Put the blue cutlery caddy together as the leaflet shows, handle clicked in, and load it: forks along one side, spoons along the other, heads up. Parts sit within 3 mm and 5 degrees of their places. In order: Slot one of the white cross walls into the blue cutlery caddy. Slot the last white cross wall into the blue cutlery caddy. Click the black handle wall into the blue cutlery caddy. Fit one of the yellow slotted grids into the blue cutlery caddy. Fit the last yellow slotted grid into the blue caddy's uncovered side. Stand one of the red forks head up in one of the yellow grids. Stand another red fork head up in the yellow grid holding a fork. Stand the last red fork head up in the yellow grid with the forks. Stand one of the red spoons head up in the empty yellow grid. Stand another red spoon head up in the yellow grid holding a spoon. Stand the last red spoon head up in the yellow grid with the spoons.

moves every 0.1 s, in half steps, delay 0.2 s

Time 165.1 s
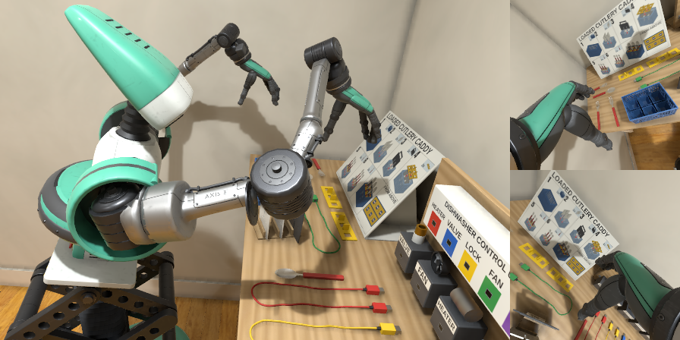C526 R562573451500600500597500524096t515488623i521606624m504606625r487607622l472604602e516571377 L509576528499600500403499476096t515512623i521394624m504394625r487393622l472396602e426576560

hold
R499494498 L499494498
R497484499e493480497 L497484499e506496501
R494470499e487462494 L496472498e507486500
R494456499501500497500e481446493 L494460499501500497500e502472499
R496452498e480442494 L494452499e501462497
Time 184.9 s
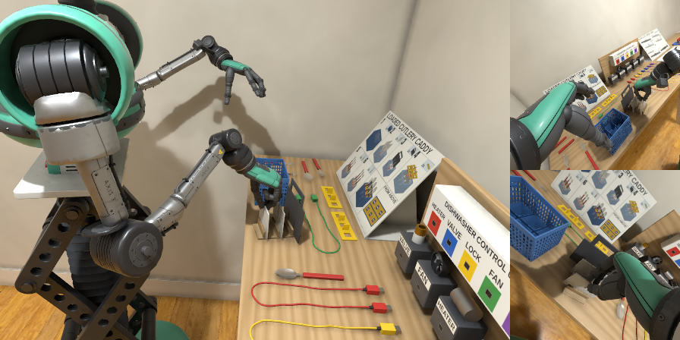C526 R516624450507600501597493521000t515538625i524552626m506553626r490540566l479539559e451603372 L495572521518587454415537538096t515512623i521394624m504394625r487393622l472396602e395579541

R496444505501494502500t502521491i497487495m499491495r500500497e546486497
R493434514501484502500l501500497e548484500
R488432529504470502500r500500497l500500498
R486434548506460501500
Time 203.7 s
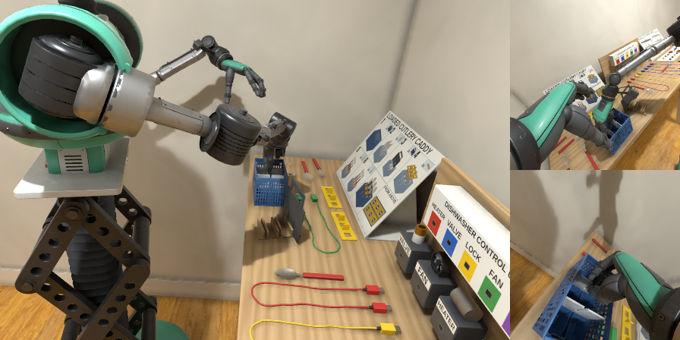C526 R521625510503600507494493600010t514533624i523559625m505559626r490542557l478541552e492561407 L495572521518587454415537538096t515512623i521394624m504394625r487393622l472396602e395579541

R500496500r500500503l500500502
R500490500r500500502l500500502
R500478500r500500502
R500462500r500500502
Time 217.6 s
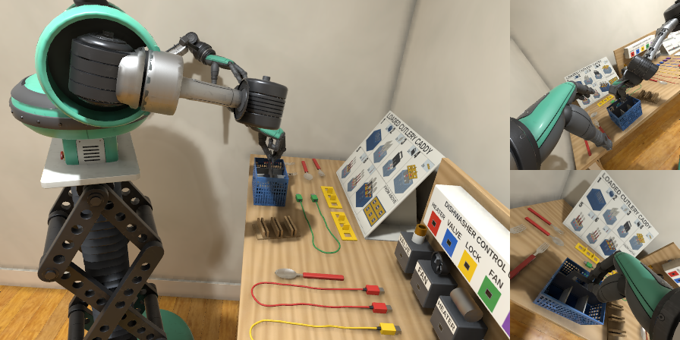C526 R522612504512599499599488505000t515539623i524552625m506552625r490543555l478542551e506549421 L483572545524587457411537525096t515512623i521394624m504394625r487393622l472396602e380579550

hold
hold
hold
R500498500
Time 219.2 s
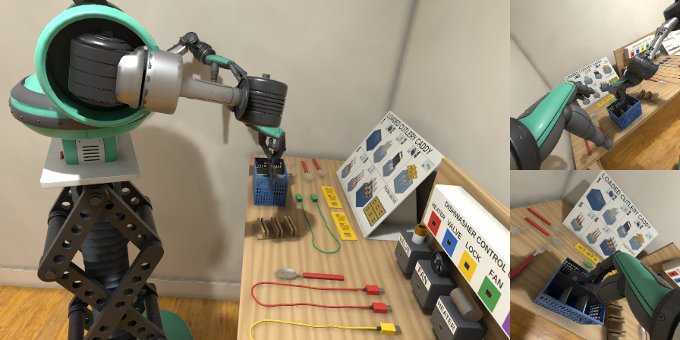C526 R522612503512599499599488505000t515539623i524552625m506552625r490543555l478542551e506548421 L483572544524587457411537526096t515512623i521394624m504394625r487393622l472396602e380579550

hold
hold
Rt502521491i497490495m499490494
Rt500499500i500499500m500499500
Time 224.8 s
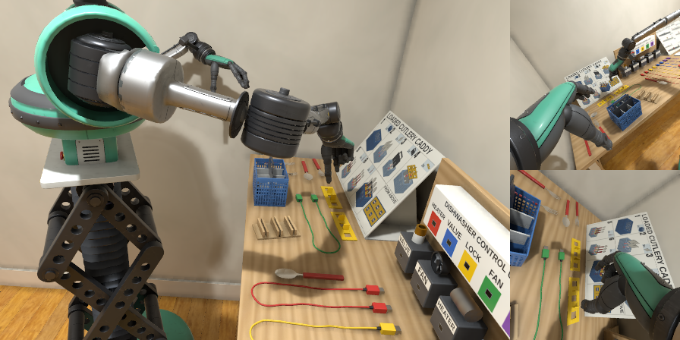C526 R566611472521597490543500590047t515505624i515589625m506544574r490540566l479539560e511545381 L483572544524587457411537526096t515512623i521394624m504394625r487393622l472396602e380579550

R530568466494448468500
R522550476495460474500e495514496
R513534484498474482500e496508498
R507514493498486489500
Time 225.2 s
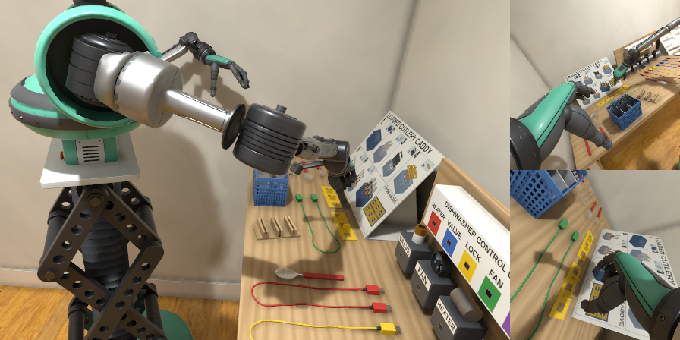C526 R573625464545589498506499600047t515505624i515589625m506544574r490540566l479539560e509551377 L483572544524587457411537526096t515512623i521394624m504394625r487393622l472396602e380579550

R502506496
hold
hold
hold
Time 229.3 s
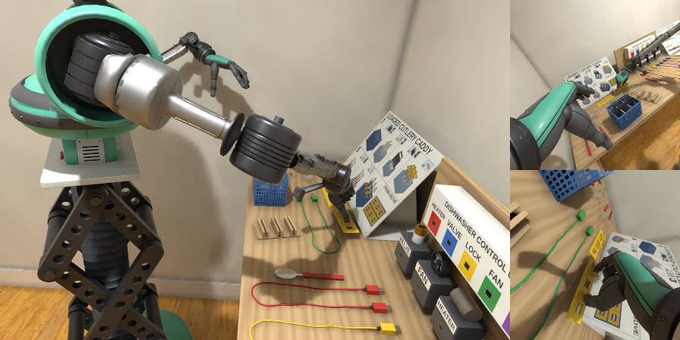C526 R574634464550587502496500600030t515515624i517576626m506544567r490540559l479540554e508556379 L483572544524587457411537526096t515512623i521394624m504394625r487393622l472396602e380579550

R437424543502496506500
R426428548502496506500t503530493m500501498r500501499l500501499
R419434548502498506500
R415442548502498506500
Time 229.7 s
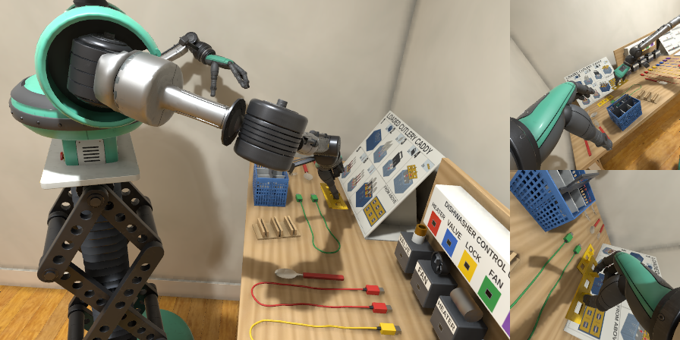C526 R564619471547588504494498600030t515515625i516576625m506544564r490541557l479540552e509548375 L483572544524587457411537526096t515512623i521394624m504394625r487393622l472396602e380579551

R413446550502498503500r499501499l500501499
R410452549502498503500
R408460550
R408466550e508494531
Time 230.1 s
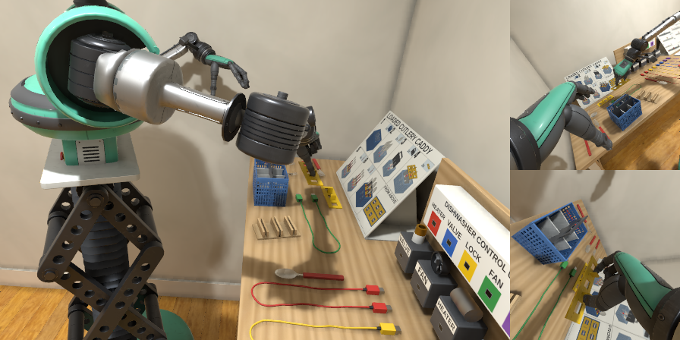C526 R546607481544589506493496600031t516515625i516576625m506545563r490542556l478542551e509545374 L483572544524587457411537526096t515512623i521394624m504394625r487393622l472396602e380579551

R404476551
R402484552499500498500
R405500552498500497500
R417514552497502495500
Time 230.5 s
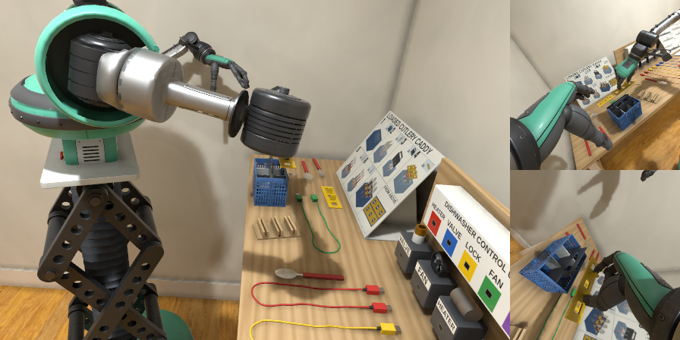C526 R527601491544590507493496600031t516515625i516576625m506545563r490542556l478542551e511545379 L483572544524587457411537526096t515512623i521394624m504394625r487393622l472396602e380579550

R438532545497504495500
R461548535497504492500
R482550524497504492500
R496538512
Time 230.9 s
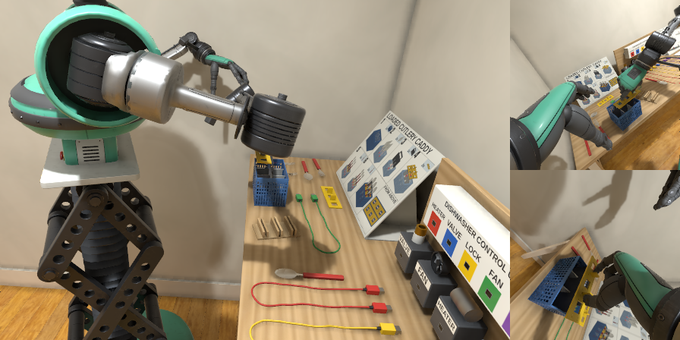C526 R512605501547588504495499600031t516515625i516576625m506545563r490542556l478542551e511550392 L482572544524587457411537526096t515512623i521394624m504394625r487393622l472396602e380579550

R503522505
R503508501501500497500
R500502500
hold
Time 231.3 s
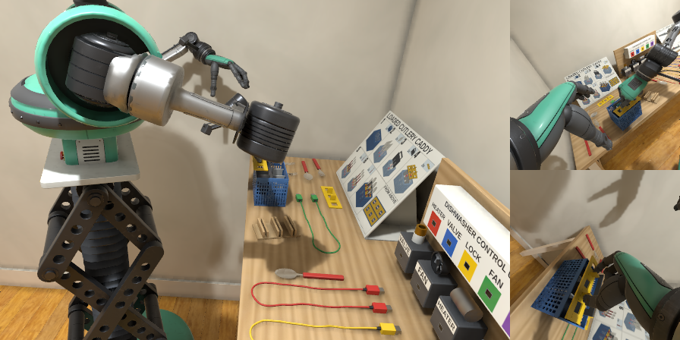C526 R511612503549587502496500600031t516515625i516576625m506545563r490542556l478542551e510555397 L483572544524587457411537526096t515512623i521394624m504394625r487393622l472396602e380579550

hold
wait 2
R501500497
hold
hold
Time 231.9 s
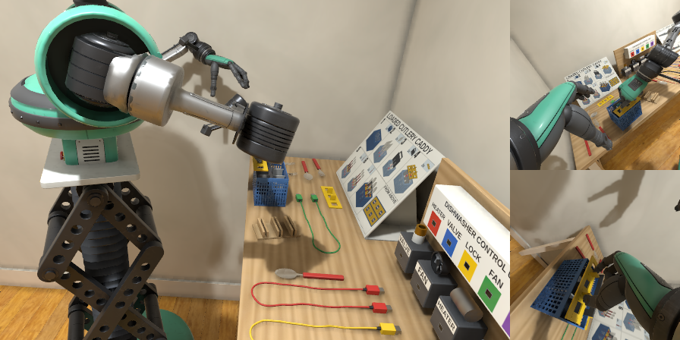C526 R511612503550586502496500600031t516515625i516576625m506545563r490542556l478542551e509556397 L483572544524587457411537526096t515512623i521394624m504394625r487393622l472396602e380579550

hold
R506502501496502501500
R510504501493502500500
R514508500490502499500e503488515
R516510499489502498500e503488515
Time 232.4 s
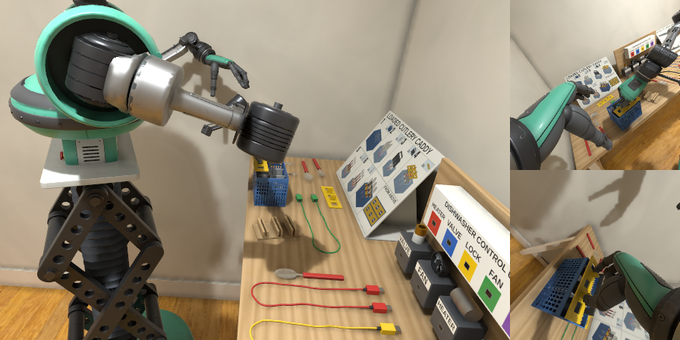C526 R512612503550587500497501600031t516515625i516576625m506545563r490542556l478542551e509555397 L482572544524587457411537526096t515512623i521394624m504394625r487393622l472396602e380579550

R514510500e502492513
R509510499497500499500
R504510499
R502510499
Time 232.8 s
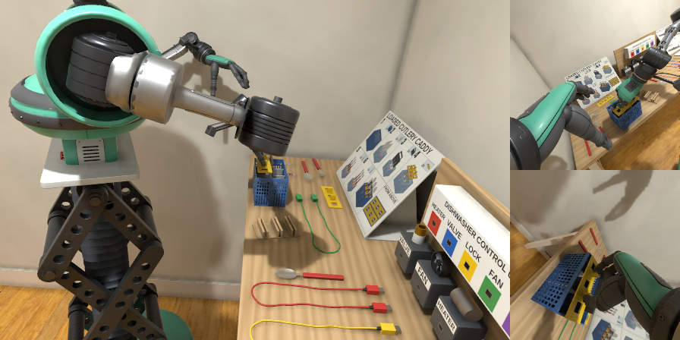C526 R515614503551586495498507600031t516515625i516576625m506545563r490542556l478542551e510554400 L483572544524587457411537526096t515512623i521394624m504394625r487393622l472396602e380579550

R501510502
R501510504
R502506506
R502504506
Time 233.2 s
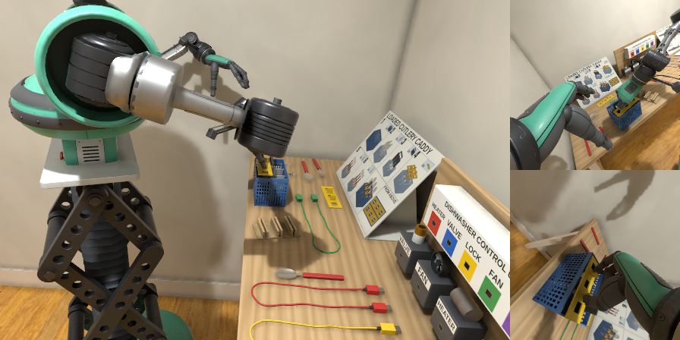C526 R515616503551586495498507600031t516515625i516576625m506545563r490542556l478542551e510554401 L482572544524587457411537526096t515512623i521394624m504394625r487393622l472396602e380579550

R501504504507500500500
R501506502512500500500
R501510497512500500500
R498512497510500501500t504530493r500501500
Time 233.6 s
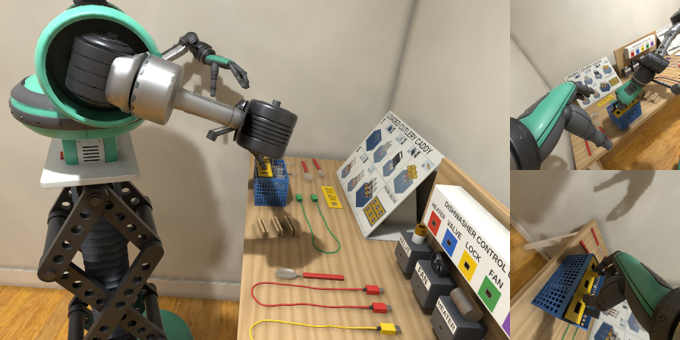C526 R515618504551586497498505600031t516515625i516576625m506545563r490542556l478542551e509555401 L482572544524587457411537526096t515512623i521394624m504394625r487393622l472396602e380579550

R498512497
R499510498
R500506500
hold
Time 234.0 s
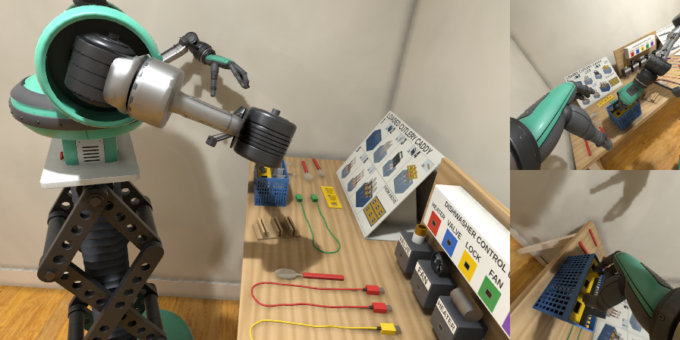C526 R515620504551586502498499600031t517515625i516576625m506545563r490543556l478542551e508558398 L483572544524587457411537526096t515512623i521394624m504394625r487393622l472396602e380579550

hold
Rt502523496i502477495
Rt500508499i500492499
Rt500499500i500501500
Rt500499500i500501500
Rt500498500i500502500
Rt501498500
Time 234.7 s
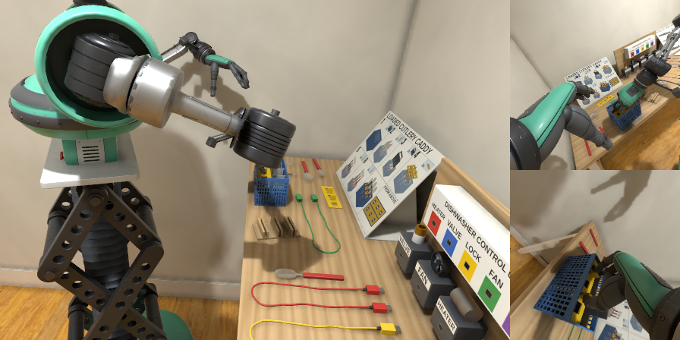C526 R515620504551586502498499600033t516513625i515578626m506545563r490543556l478542551e508559398 L482572544524587457411537526096t515512623i521394624m504394625r487393622l472396602e380579550

Rt500495500i500505500m500500502r500499501l500499501
Rt500491500i500510500m500499506r500499502
Rt499493500m500498507r500498506l501498505
Rt499497500m500499507r500499504l501499503
Rm500500505r500497504l501499506
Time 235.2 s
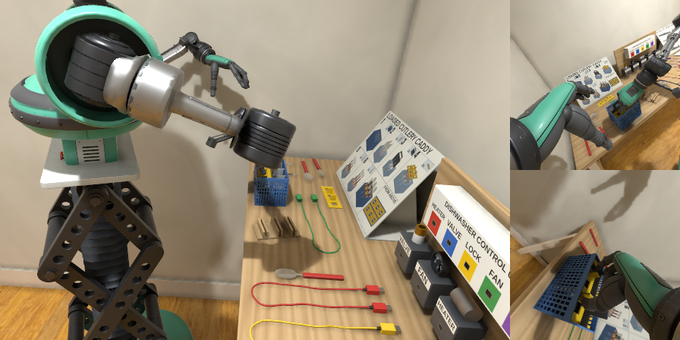C526 R515621504551586502498499600044t516506625i515586626m506544567r490542557l478541552e508559398 L483572544524587457411537526096t515512623i521394624m504394625r487393622l472396602e380579550

R500494500m500500504r500498503
R500488500r500499503l500499504
R500478500l500500502
R499468498r500500502
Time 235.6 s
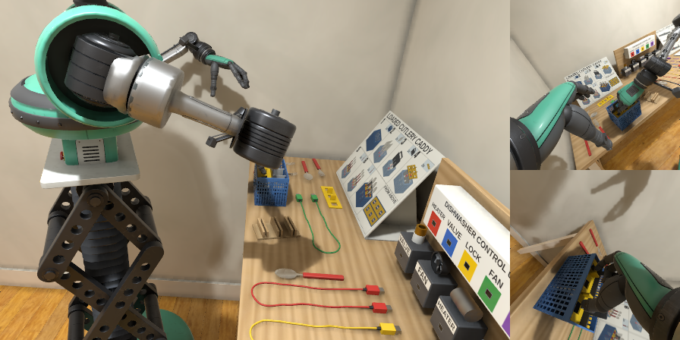C526 R515620504551586502498499600046t515504625i515589626m506543573r490539563l479539558e508559398 L483572544524587457411537526096t515512623i521394624m504394625r487393622l472396602e380579550

R499458498r500501502
R500452500
R500460500
R500472500
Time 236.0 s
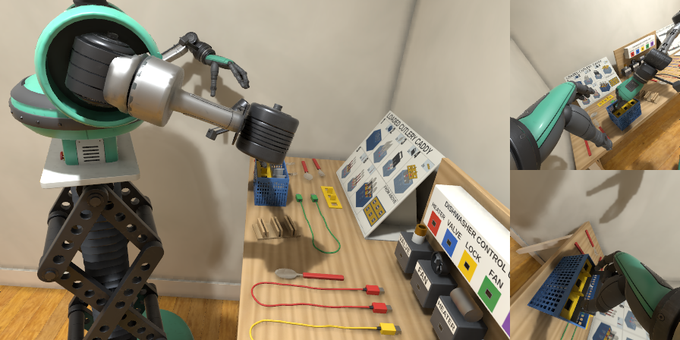C526 R515613504551586502498499600046t515505625i515589626m506543574r490540565l478539559e509556397 L482572544524587457411537526096t515512623i521394624m504394625r487393622l472396602e380579550

R500484500
hold
R500500500
hold
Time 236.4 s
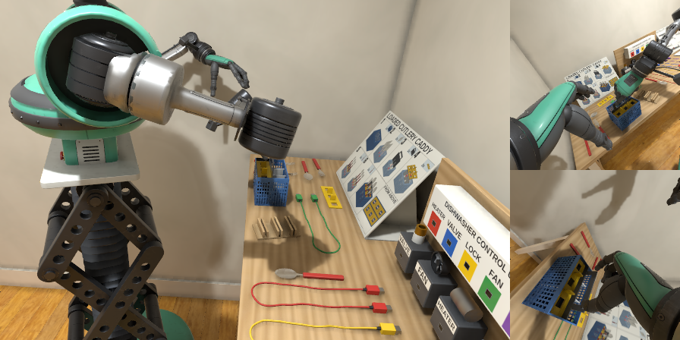C526 R515608504551586502498499600046t515505625i515589626m506543574r490540566l478539559e510553397 L482572544524587457411537526096t515512623i521394624m504394625r487393622l472396602e380579550

hold
Li499500500m500507500r500502500
Li497500500m500533494r500520501l501508504
Li495500500m501555473r501552487l503537506
Li495500500m502551457r502562457l507561486
Lm502528461r502542447l506553460
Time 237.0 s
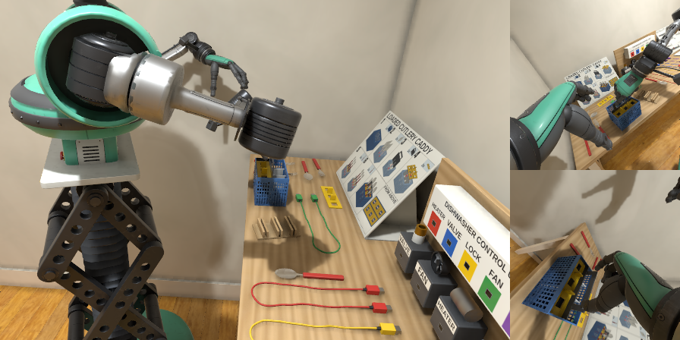C526 R515608504551586502498499600046t515505625i515589626m506543574r490540566l478539559e510553397 L482572544524587457411537526092t515512623i519394624m504416623r488406623l472401605e380579550

Lr502514461l505527456
Lm500503491r501501487l501504474
Lm500501494r500500498l500500491
Lm500500496r500500498
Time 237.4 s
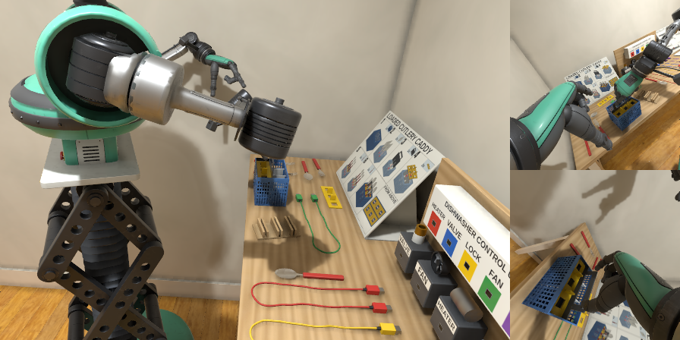C526 R515608504551586502498499600046t515505625i515589626m506543574r490540566l478539559e510553397 L482572544524587457411537525072t515512623i515395624m506456579r490460570l479462567e380579550

Ll500500498
Lr500500498l500500498
R501498497 Lt500496501i500509502r500500498l500500497
R505492485501500504500e505486485 Lt500491502i500515502l500500498
R508482468501500509500 Lt500489501i500514501
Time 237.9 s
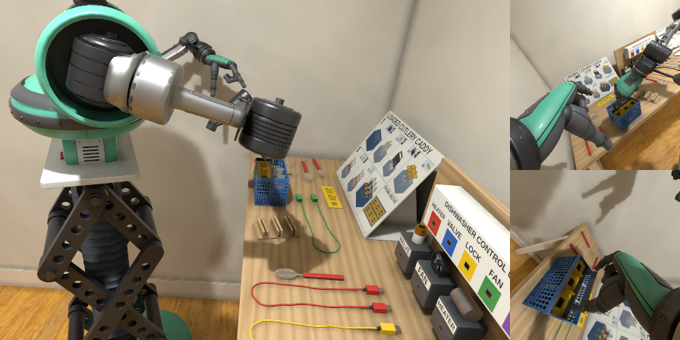C526 R515608504551586502498499600046t515505625i515589626m506543574r490540566l478539559e510553397 L482572544524587457411537526072t515512623i515395624m506457575r490460567l479461562e380579550

R515468442503502515500 Lt500488500i500505500
R520460420504504521500 Lt500495500
R525456403509506528500 Lt500488501i501514500m500500498r500500499l500499498
R527456394512508530500 Lt500498500i500502500m500500499r500499500l501500500
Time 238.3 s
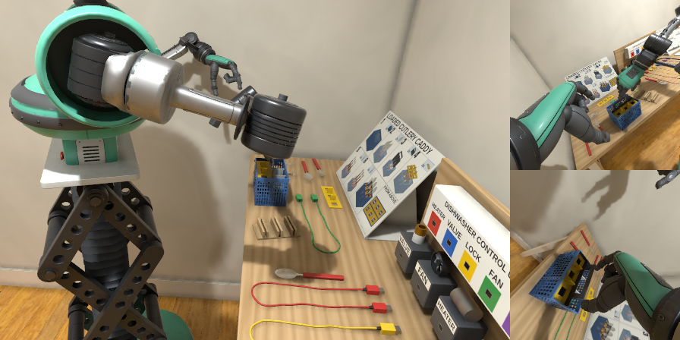C526 R517604496544590503499498600046t515505625i515589626m506543574r490540566l478539559e511550390 L483572545524587457411537525051t515499624i515409625m506457575r490460566l478461560e380579550

R527458392514510532500 Lt500488500i500510500m500500499r500500499l501500499
R527460394516512532500e453466380 Lt500503499i500493499m500500501r500500501l500500501
R526462397518512531500 Li500495500
R527466399518514531500
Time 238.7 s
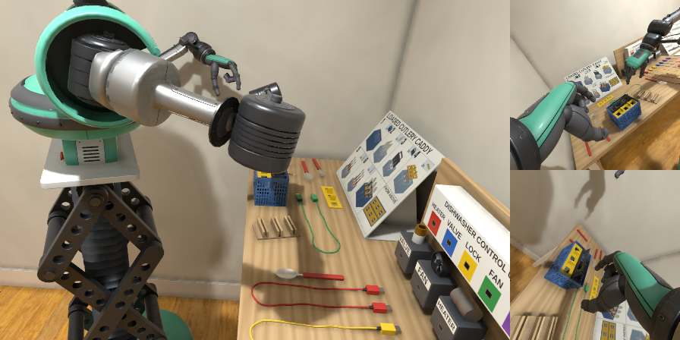C526 R521596475525596509506489599046t515505625i515589626m506543574r490540566l478539559e507545366 L483572544524587457411537526039t515490625i515417626m506457573r490460565l479461559e380579550

R527468394518514531500
R526470390521516532500
R527470387524518532500
R527472387524518530500
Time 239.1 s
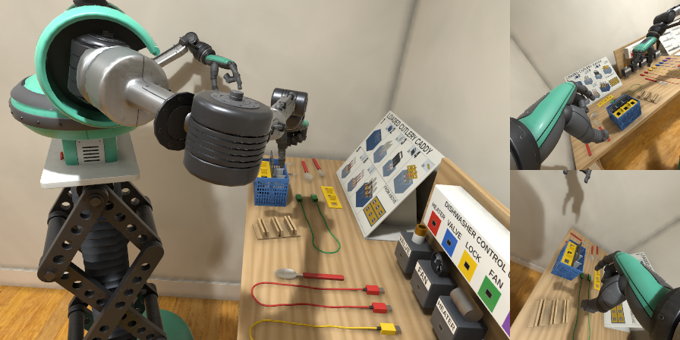C526 R526589454506598521518479596046t515505625i515589626m506543574r490540566l478539559e494539345 L483572544524587457411537525047t515496624i515410626m506457574r490460566l478461560e380579550

R526474390524518525500
R524478398521518522500
R519482409519516519500
R515486424516514513500
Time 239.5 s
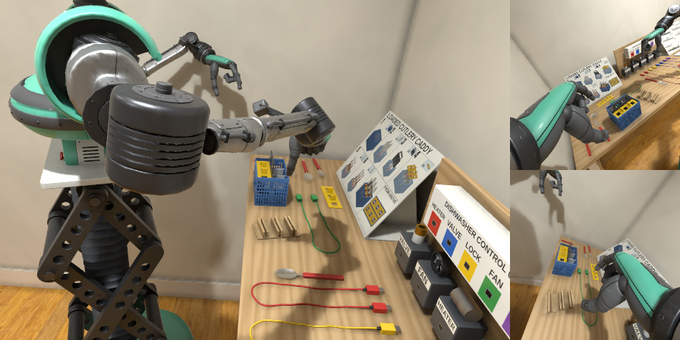C526 R530583433492592537535468588046t515505625i515589626m506543574r490540566l478539559e477535331 L482572544524587457411537526047t515496624i515410626m506457574r490460566l478461560e380579550

R511490447510510508500
R506496470505506504500
R501498487
R501500497
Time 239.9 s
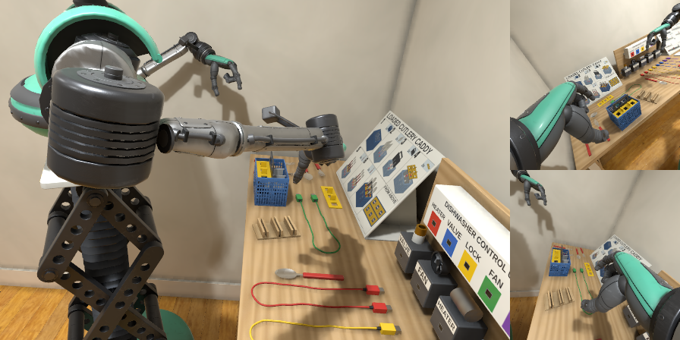C526 R533580419488587547546463581046t515505625i515589626m506543574r490540566l478539559e467531326 L482572544524587457411537526047t515496624i515410626m506457574r490460566l478461560e380579550

hold
hold
hold
hold
B500501496
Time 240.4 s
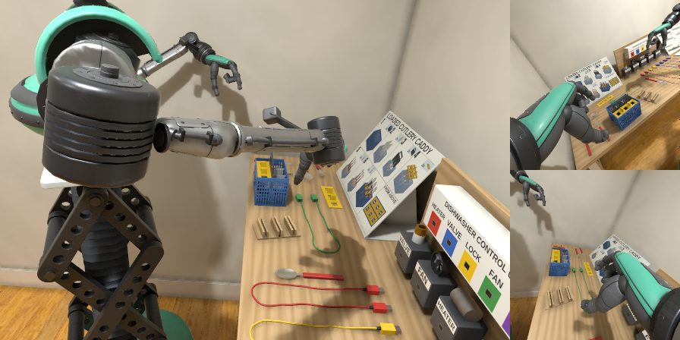C526 R533580418488587547546463581046t515505625i515589626m506543574r490540566l478539559e466531325 L483572544524587457411537526047t515496624i515410626m506457574r490460566l478461560e380579551

B501501488
B502501476
B503502464
B504503453
B505503444
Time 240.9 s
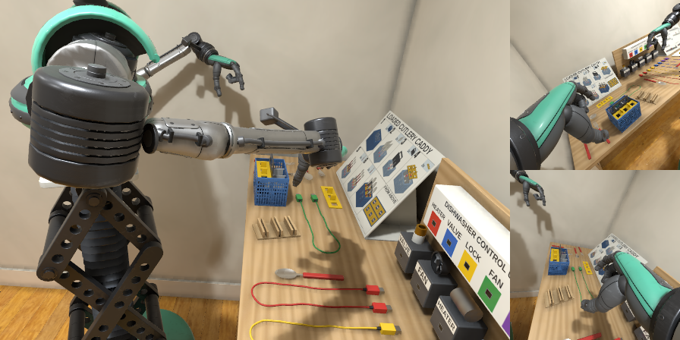C526 R532580415490587548549463579046t515505625i515589626m506543574r490540566l478539559e462531324 L486572543523587457412538528047t515496624i515410626m506457574r490460566l478461560e384579552

B506502435
B506503428
B506504422
B507504419
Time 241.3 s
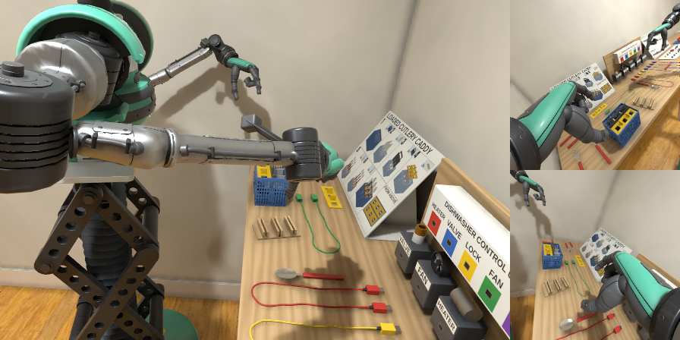C526 R528580399497587549560463571046t515505625i515589626m506543574r490540566l478539559e445531320 L501572533516587454417537541047t515496624i515410626m506457574r490460566l478461560e402579557

B507503417
B507503417
B507504418
B507504421
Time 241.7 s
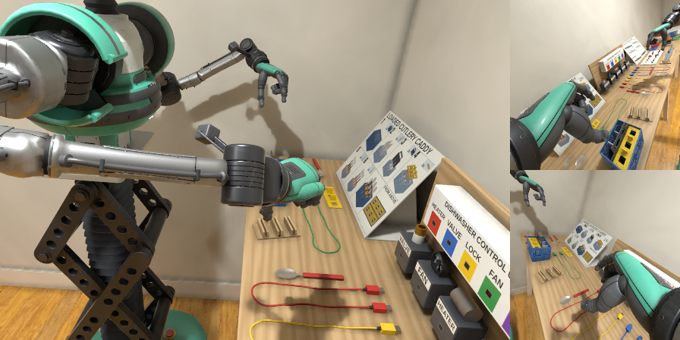C526 R517580377508587548574463555046t515505625i515589626m506543574r490540566l478539559e418531319 L521572513505587451429537559047t515496624i515410626m506457574r490460566l478461560e430579560

B506504426
B505503433
B505503441
B504502450
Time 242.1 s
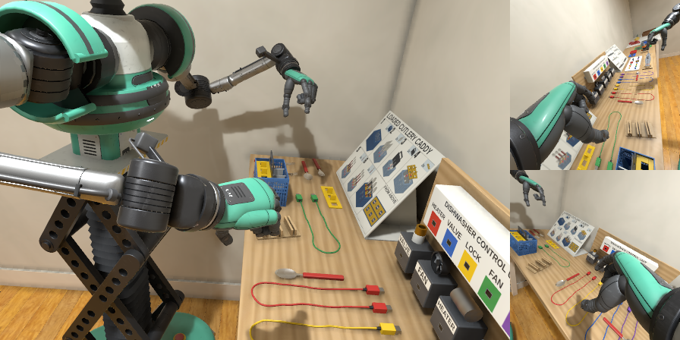C526 R502580358519587545585463537046t515505625i515589626m506543574r490540566l478539559e392531324 L536572490494587451444537574047t515496624i515410626m506457574r490460566l478461560e458579556

B503502461
B502501473
B502501484
hold
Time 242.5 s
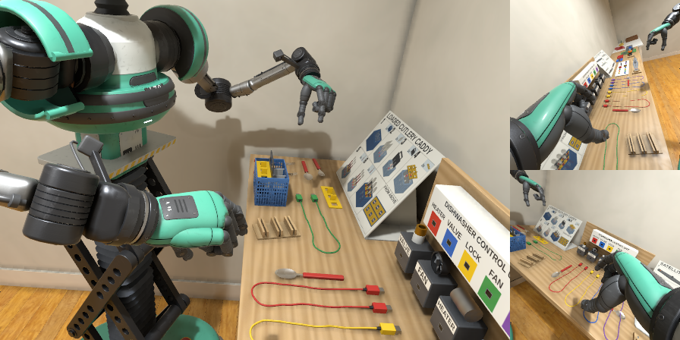C526 R490580348525587542590463524046t515505625i515589626m506543574r490540566l478539559e376531330 L543572473487587453455537581047t515496624i515410626m506457574r490460566l478461560e475579550

hold
hold
hold
L500510507506502494500
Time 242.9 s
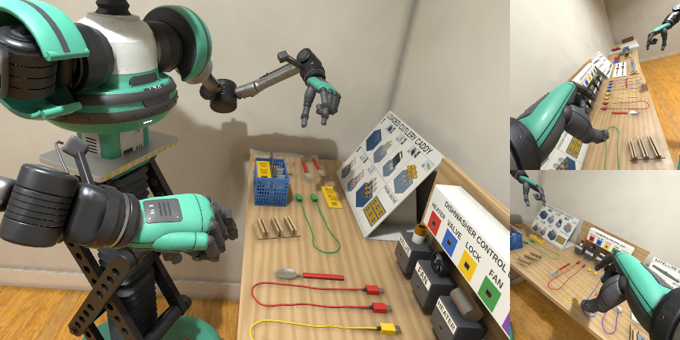C526 R487580346526587541590463522046t515505625i515589626m506543574r490540566l478539559e373531332 L544572470486587453457537582047t515496624i515410626m506457574r490460566l478461560e479579548

L503524515512504485500
L513544527522510476500
L526556540528514470500
L538562551532518472500
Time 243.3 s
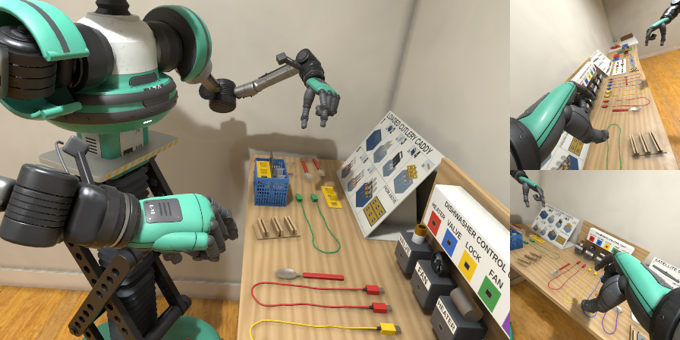C526 R487580346526587541590463522046t515505625i515589626m506543574r490540566l478539559e373531332 L544574471489589457460536584047t515496624i515410626m506457574r490460566l478461560e478579549

L549560557530518476500
L555560555528518481500
L557560554525516486500
L558564553522516490500
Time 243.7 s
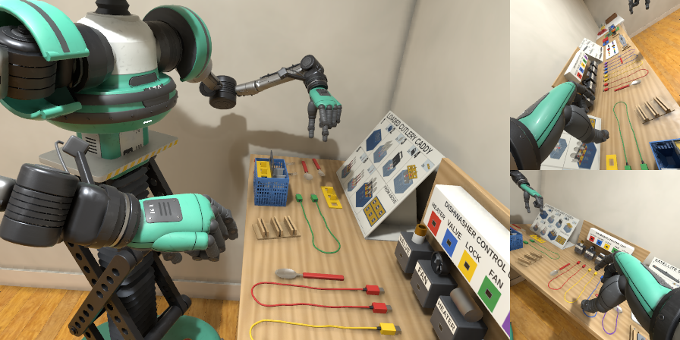C526 R487580347526587541590463522046t515505625i515589626m506543574r490540566l478539559e373531332 L552586482503597476477524594047t515496624i515410626m506457574r490460566l478461560e479576551

L557568551521516491500
L555574548518514495500
L550578544516512499500
L544584538512510504500
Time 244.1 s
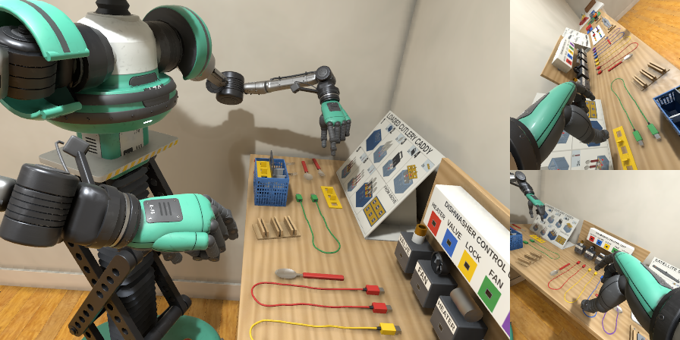C526 R487580346526587541590463522046t515505625i515589626m506543574r490540566l478539559e373531332 L564600493509599491489510599047t515496624i515410626m506457574r490460566l478461560e485572551

L537586531509508506500
L527582523505504508500
L517570515502502511500
L509552511
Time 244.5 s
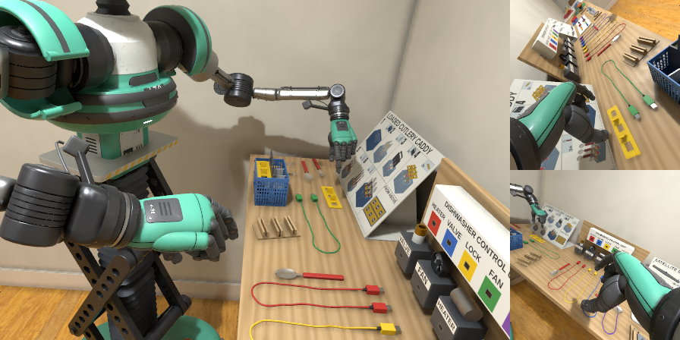C526 R487580347526587541590463522046t515505625i515589626m506543574r490540566l478539559e373531332 L573617502506600499497501600047t515496624i515410626m506457574r490460566l478461560e492572544

L505532504501500504500
L501514502
L500504500
hold
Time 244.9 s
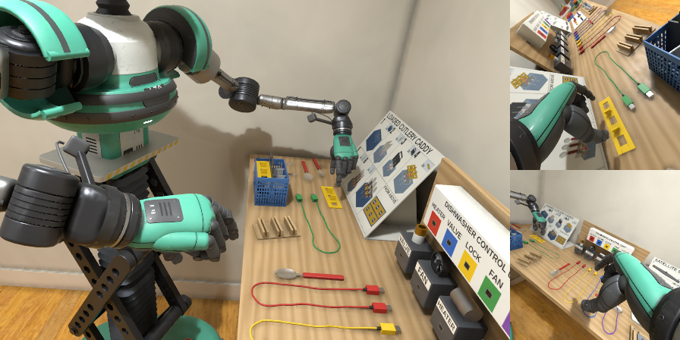C526 R487580346526587541590463522046t515505625i515589626m506543574r490540566l478539559e373531332 L575628505500600500498500600047t515496624i515410626m506457574r490460566l478461560e497574538

hold
L501510504
L500522507
L499538510
L498546511
